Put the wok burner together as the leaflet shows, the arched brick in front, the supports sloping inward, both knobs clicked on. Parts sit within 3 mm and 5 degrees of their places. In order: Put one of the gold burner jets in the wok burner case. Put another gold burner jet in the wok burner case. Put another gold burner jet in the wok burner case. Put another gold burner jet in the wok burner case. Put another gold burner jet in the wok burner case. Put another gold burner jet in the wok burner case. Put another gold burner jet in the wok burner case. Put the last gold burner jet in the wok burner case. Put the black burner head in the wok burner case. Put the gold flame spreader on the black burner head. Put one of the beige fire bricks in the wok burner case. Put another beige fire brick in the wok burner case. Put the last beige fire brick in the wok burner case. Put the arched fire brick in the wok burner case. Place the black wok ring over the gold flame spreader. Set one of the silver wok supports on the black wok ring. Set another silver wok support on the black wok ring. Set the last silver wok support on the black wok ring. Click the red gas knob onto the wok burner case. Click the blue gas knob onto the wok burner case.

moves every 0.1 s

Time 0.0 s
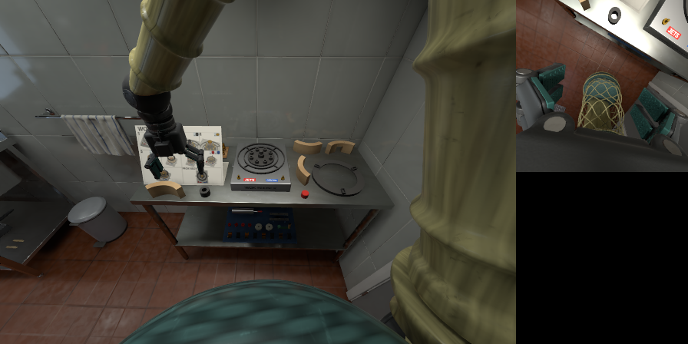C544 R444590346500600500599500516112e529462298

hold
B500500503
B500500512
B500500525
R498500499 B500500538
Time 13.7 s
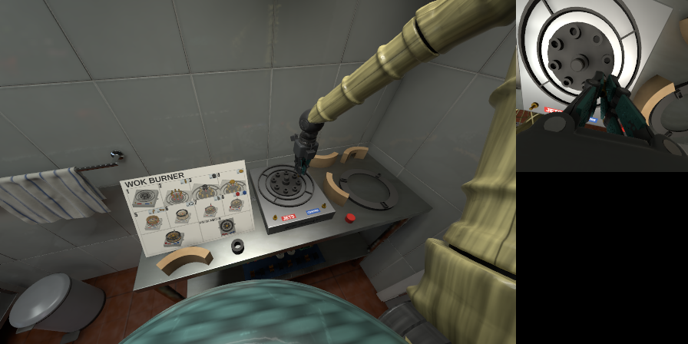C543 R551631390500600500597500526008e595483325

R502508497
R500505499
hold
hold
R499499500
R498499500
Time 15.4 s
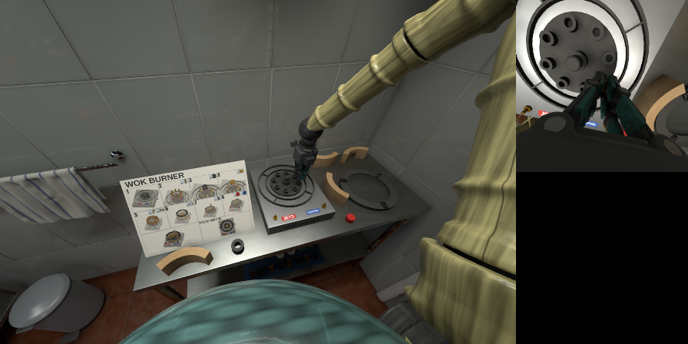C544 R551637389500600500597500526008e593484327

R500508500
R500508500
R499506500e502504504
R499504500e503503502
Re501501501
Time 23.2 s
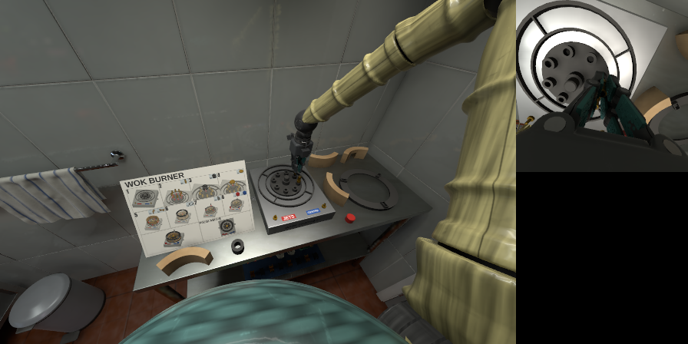C544 R548635399500600500597500526008e593488332

hold
R499500500
hold
R499499500
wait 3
R500501500
R501503499
R500506499
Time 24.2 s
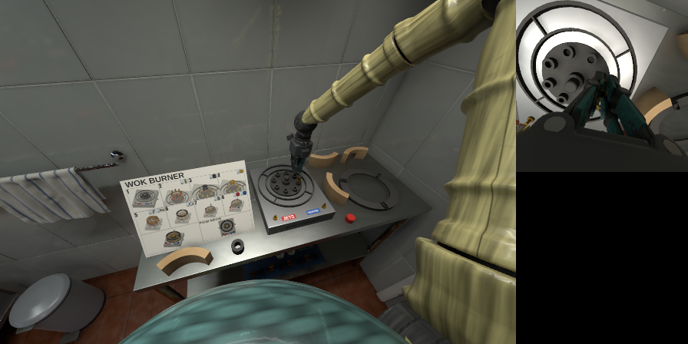C544 R548635399500600500597500526008e593489332

R500507500
R500508500
R500508500
R499507500
R499505500
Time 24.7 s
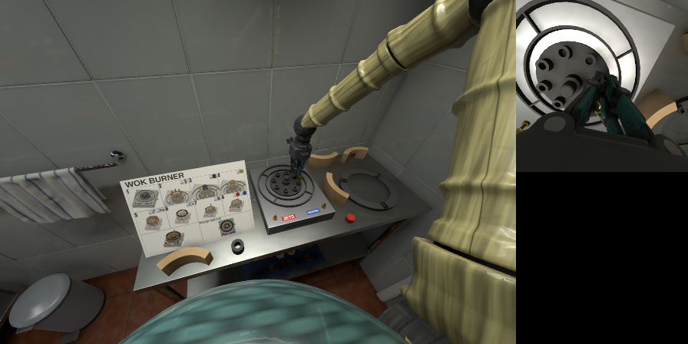C544 R548640399500600500597500526008e591491334

R500503499
hold
hold
hold
R500500500500500500515
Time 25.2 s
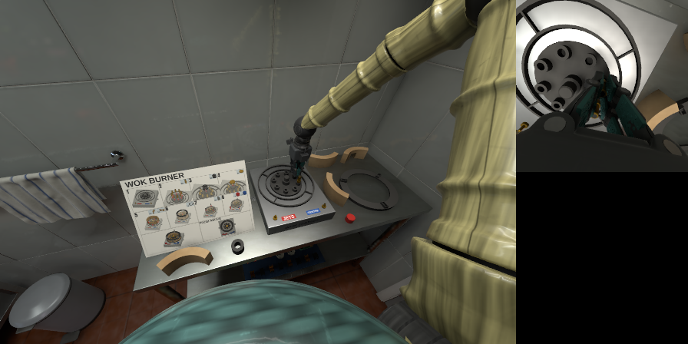C544 R548640399500600500597500526008e591491335

hold
hold
hold
R499498500
R499490500
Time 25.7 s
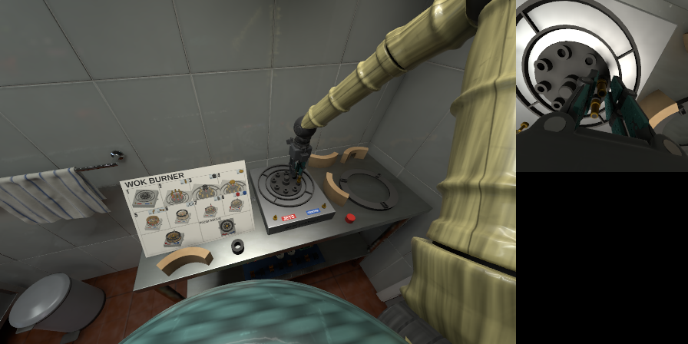C544 R548640399500600500597500526023e591491334

R498482500
R491479500
R480483502
R462492505e478500507
R447502507499499500500
